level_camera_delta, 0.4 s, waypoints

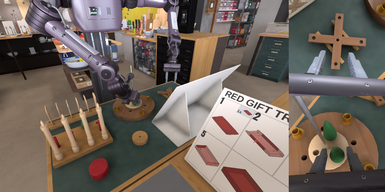R -66 415 665, 28 74 61, 91 0 -42, 40. L 171 400 879, -10 86 -49, -98 0 21, 46. Base. Camera 483, -1 50 87, 100 3 0

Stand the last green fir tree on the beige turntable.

R489484485500500500504 L500500500 B500500500
